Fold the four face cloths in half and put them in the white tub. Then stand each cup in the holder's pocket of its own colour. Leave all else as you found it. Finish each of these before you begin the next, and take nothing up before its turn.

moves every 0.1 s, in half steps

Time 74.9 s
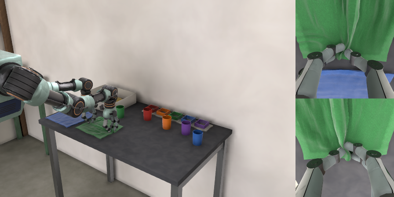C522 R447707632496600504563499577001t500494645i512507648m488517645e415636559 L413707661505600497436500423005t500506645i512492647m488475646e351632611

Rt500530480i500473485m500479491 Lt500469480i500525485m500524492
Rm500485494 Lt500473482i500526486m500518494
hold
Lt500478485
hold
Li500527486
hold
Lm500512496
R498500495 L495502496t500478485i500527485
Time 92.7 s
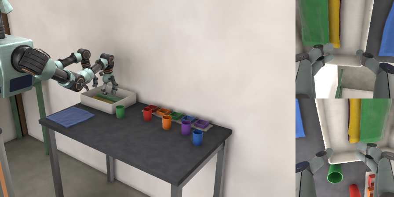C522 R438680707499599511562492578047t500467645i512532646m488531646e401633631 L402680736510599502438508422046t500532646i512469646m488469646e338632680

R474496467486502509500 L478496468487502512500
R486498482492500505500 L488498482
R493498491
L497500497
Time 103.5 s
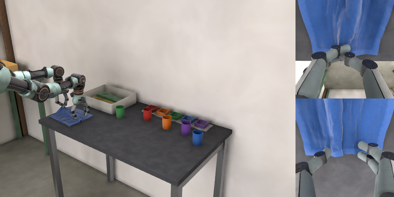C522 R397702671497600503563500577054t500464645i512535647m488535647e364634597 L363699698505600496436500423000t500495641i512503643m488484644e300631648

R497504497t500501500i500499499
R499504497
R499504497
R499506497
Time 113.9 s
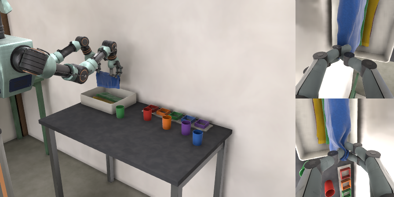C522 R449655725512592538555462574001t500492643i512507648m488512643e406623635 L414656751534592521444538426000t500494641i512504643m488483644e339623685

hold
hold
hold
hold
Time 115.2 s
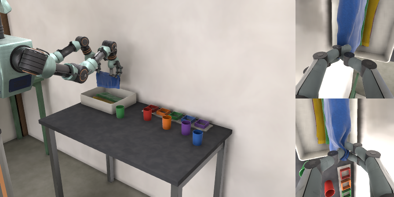C522 R450656725511592538556462574001t500492643i512507648m488512643e406623635 L414656752533592521444537426000t500494641i512504643m488483644e339623685

hold
R501498503503500499500 L500498504503500499500
R505498508506500496500 L503498510506500496500
R508498514507500494500 L507498516507500494500
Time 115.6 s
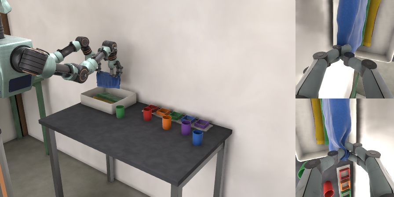C522 R451656726512591539555461574001t500492643i512507648m488512643e406622635 L415656753534591523445539427000t500494641i512504643m488483644e338622686

R509500516509500493500 L508500518509500493500
R509502521511500494500 L509502521511500494500
R511508521512500492500 L511508521512500492500
R513506522512500490500 L512508524512500490500
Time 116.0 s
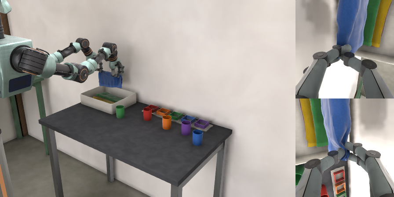C522 R453657731517587546553453570001t500492643i512507648m488512643e406622635 L417657758539587529447547430000t500494641i512504643m488483644e338622686

R511510521512500490500 L512510524512500490500
R511512521514500491500 L510510523514500491500
R512514520515500489500 L511512521515500489500
R511514515515500489500i500470483 L511516517515500489500
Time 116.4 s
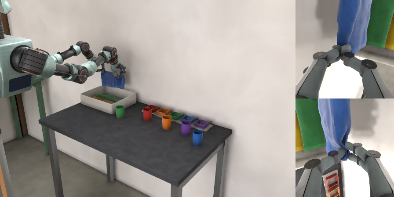C522 R456660736523581554549442565000t500492643i512507648m488512643e406623634 L421660764545581537451558435000t500494641i512504643m488483644e337624686

R509514514512500490500 L509516514512500490500
R510520512512500490500 L508520512512500490500
R510524512512500490500 L508524514512500490500
R509530510512500492500 L508530512512500492500
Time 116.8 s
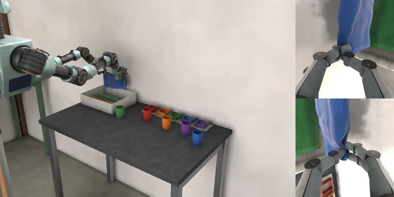C522 R459664740529574561545433560000t500493643i512508648m488512643e405626633 L423665767551574544455567440000t500494641i512504643m488483644e336627685

R507532509512500492500 L507530509512500492500
R505532504512500492500 L505532504512500492500
R501532498509500493500 L500532500509500493500
R496530494 L496528494
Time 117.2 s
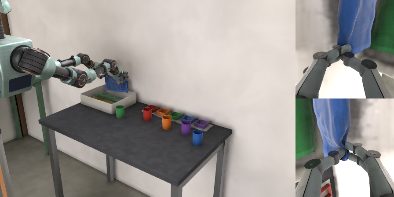C522 R461672742533567566541427554000t500493643i512508648m488512644e405629632 L425672769555567550459573446000t500493641i512504643m488483644e335629684

R493528491 L491528490
R491526486497500501500 L488528487497500501500
R488524482497500503500 L487526484494500504500
R485522479494500504500 L485520479493500506500
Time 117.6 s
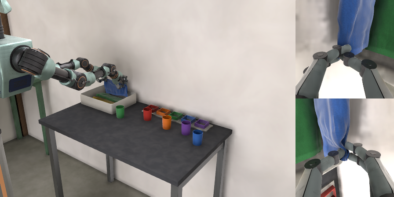C522 R459678740532568565542428555000t500493643i512508648m488512644e403632631 L423678767554569549458572445000t500493641i512504643m488483644e334632683

R483518478493500506500 L483518476493500506500
R481516476492500505500 L481518476493500506500
R481518476492500505500 L481516476493500506500
R481516476492500505500 L481518476493500506500
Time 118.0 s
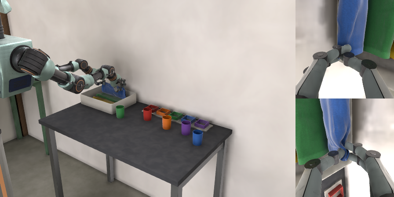C522 R456683736529573561544433559000t500493643i512508648m488512643e401635629 L420683763551573545455567441000t500493641i512504643m488483644e332636680

R481516476492502505500 L481516476493500506500
R481516476492502505500 L481516476491500507500
R480516475492500505500 L481514476491500507500
R481514476492500505500 L481514476493498506500
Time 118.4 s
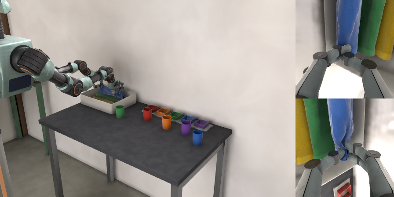C522 R452687731527578557547438563000t500493643i512507648m488512643e399639627 L416687758547578540452561437000t500494641i512504643m488483644e331639678

R481514476492500505500 L481514476493498506500
R481514476492500505500 L481516476493500508500
R480514475492500505500 L481514476493500508500
R481512476492502505500 L481512476493500506500
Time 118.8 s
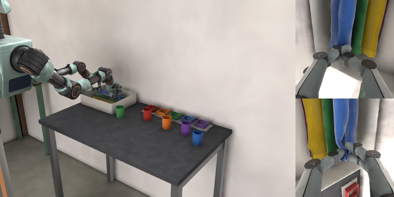C522 R448691726524582552550444566000t500492643i512507648m488512643e396642625 L412691753543583537450556434000t500493641i512504643m488483644e330642675

R483510476493502506500 L483510476493500506500
R485510477493500506500 L485508479494500504500
R486508480494500504500 L486508482494500504500
R488506482494500504500 L488506482494500504500
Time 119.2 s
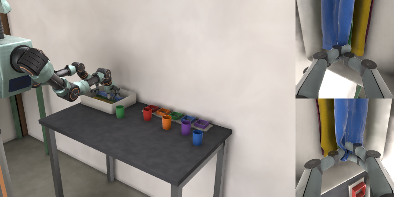C522 R445693721521586547552449569000t500492643i512507648m488512643e395644623 L409693749540586533448551431000t500493641i512504643m488483644e329645673

R488504487494500504500 L489504485494500504500
R490502488 L490504488
R492502488497500503500 L491502490497500503500
hold
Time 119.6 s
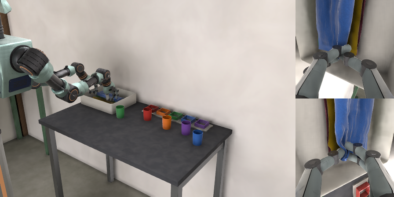C522 R443694719519588545554453570000t500492643i512507648m488512643e394645623 L407695746538588530446547430000t500493641i512504643m488483644e329646672

L497498497
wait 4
L498496499
hold
hold
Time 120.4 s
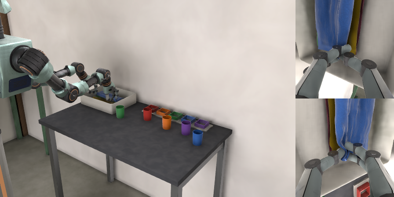C522 R443694719518588544554453570000t500492643i512507648m488512643e394645623 L407694746538588530446547430000t500493641i512504643m488483644e329645672

hold
Rt500521488i500474486m500490496 Lt500485489i500512493m500515495
R499496497t500504496i500493494m500501500 L499496497t500505499i500494500m500503499
R499494497t500484502i500515498m500514503 L499494497t500525504i500473503m500490502
R498492499t500476502i500521498m500518503 L499492497t500537505i500466504m500485503
R498490499t500475503i500524499m500518503 L498490499501500498500t500540505m500484502
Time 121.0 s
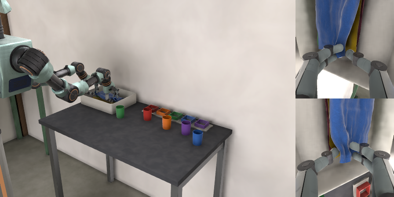C522 R443694719518588544554453570032t500475645i512522646m488526646e394645623 L407694746538588530446547430024t500519645i512482646m488474646e329645672

R498488499t500486501i500515500m500509501 L498488499t500523502i500480502m500492500
R499486497502498501500t500496500i500506500m500503500 L498486499t500507500m500497500
R499484497t500501500 L499484497498500499500t500499500
R499482497 L499480497m500501500
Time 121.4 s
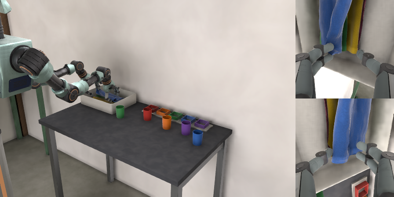C522 R443691719517588545553453570047t500467645i512532646m488531647e394645623 L407691746538588529447547429046t500533645i512470646m488468647e329645672

R499478497i500499500 L499478497m500501500
R499474497502500501500 L499474497499502497500
R499470497501498503500 L498470499
R499468497501498503500 L496468499499502497500
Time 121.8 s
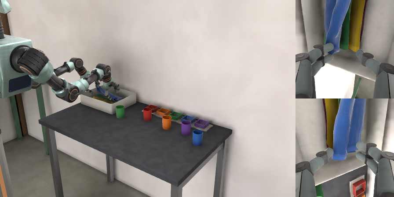C522 R443686719516588546553453571046t500468645i512531646m488531647e394645623 L407686746540587528447547430046t500532645i512470646m488469647e329645672

R499468497 L498468499
R498478499 L498478499
hold
hold
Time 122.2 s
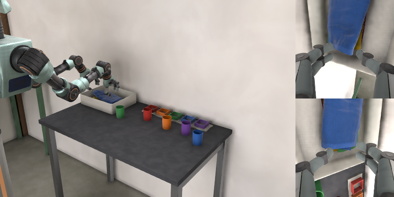C522 R443683719516587546553453571046t500468645i512531646m488531647e394644624 L407682746540587528447547430046t500532645i512469646m488469647e329645673

R499498497
hold
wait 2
L499498497
R500496496501502503500t500493500i500507500m500507500 L497496497
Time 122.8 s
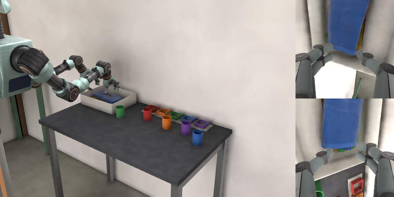C522 R443683719516587546554453570047t500468645i512531646m488531647e394644623 L407682746540587528447547430046t500532645i512469646m488469647e329645673

R499490485502506505500t500485500i500515500m500515500 L494492498
R501484475503512508500 L490488498
R501480468503516510500i500509500 L484484498
R504478463503518514500 L478480496502498501500
